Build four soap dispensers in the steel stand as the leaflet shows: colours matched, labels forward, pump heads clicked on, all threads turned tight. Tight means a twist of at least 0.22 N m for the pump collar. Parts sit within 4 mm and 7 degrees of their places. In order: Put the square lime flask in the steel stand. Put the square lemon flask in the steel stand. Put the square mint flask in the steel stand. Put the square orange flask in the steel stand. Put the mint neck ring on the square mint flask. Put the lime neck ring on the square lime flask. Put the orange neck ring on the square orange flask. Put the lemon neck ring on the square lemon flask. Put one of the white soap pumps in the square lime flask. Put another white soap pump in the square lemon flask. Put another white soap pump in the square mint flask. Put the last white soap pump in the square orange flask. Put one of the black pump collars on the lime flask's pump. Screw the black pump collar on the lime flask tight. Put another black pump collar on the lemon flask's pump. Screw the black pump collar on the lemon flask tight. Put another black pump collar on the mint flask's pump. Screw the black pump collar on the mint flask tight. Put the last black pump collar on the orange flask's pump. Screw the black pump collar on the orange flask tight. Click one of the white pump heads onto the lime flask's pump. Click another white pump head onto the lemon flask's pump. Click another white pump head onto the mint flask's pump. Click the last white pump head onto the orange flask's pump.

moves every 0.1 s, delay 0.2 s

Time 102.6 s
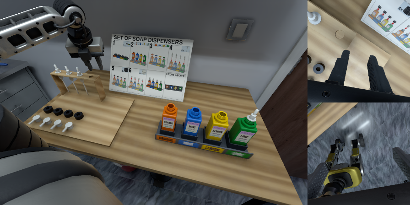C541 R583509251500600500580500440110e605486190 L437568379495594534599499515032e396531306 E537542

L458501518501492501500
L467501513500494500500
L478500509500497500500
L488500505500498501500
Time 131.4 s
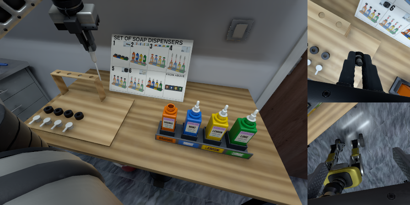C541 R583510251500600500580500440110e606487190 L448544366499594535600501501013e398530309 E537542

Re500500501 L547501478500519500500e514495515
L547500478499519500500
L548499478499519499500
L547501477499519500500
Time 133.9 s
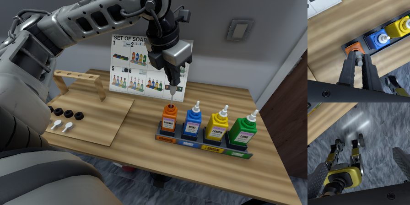C541 R583510251500600500580500440110e606487190 L516556335528593522560501420013e432527334 E537542

L500519499
L500518499
L499518500
L499517500
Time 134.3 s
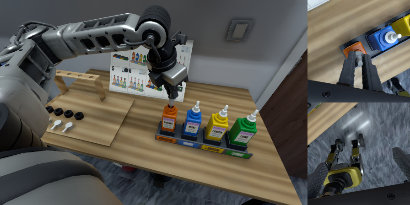C541 R583510251500600500580500440110e606487190 L516569335528593522560501420013e430532333 E537542

L500514500
L500512500
L500507500
hold
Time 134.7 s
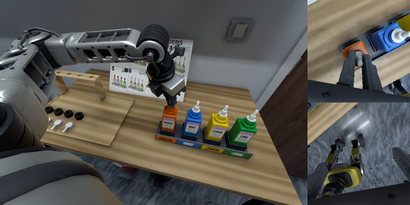C541 R583510251500600500580500440110e606487190 L516577334528593522560501420013e429534333 E537542

hold
L500500500500500500519
hold
hold
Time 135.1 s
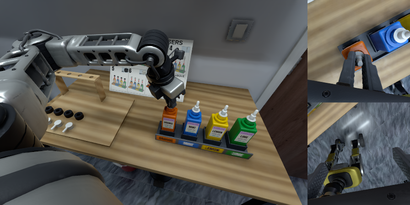C541 R583510251500600500580500440110e606487190 L515579334528593522560501420013e429535333 E537542

hold
L500497500
L500491500
L497482501500499500500
L493471502500497500500
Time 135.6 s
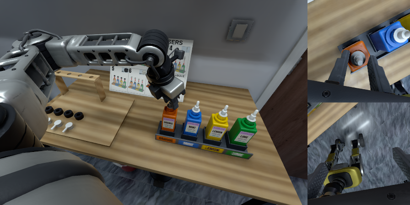C541 R583510251500600500580500440110e606487190 L515579334528593522560501420032e429535333 E537542

L485467503499496500500
L474472505498495501500
L469480506497492501500
L471490505496487501500
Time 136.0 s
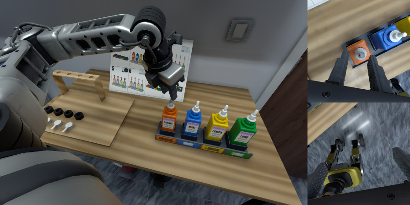C541 R583510251500600500580500440110e606487190 L512567335528593523563500422032e427531332 E537542

L471497506496484501500
L466501507496483501500
L461503507495483501515
L457505507495483501500
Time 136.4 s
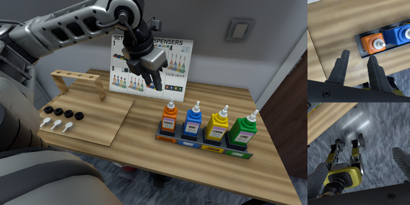C541 R583510251500600500580500440110e606487190 L498562338522595522576497435032e417530326 E537542

L457508508495483502500
L457511508495483502500
L456514508495482501500
L456516508495482501500
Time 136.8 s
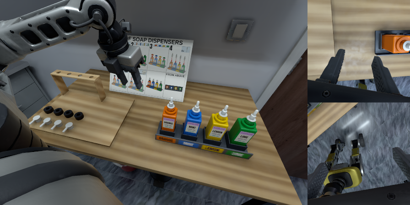C541 R583510251500600500580500440110e606487190 L480564341516597520590494457047e404531316 E537542

L456520507495483502500e480503472
L457523507495483502500e482504473
L457525508495483501500e486501474
L457528508496483501500e488499476
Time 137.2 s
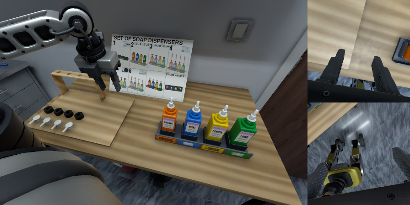C541 R583510251500600500580500440110e606487191 L461571344509598515598494484047e394531302 E537542

L457530507496483502500
L459531507495483501500
L459533507495484501500
L460534506496484502500
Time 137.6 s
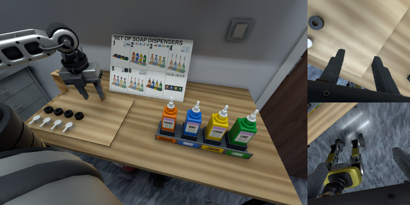C541 R583510251500600500580500440110e606487190 L442584347504599510599495510047e388531291 E537542

L463532506497485502500
L467529506497487501500
L474523504497490500500e500503501
L483515502498493500500
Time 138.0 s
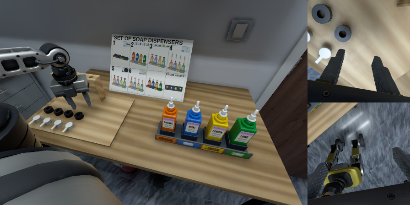C541 R583510251500600500580500440110e606487190 L426597350501600504595498532047e387529288 E537542

L492508502
L497503501500499501500
hold
hold
